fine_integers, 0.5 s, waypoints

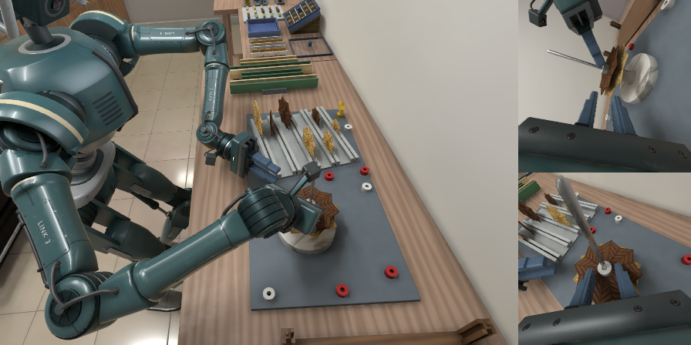R 571 -280 133, 46 56 -69, 77 -64 0, 34. L 509 -170 118, 77 -63 -12, -16 -1 -99, 24. Base. Camera 472 -644 635, 0 68 -73, 100 -4 -4
57121,-27954,13345,-23685,-11196,-10110,3383,50921,-17049,11754,-9636,17891,-16705,2423,0,0,0

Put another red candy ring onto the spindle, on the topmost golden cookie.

52140,-31562,21704,-24508,-9735,-10830,3383,49754,-9817,14108,-13891,19556,-15039,2423,-11,-18,0
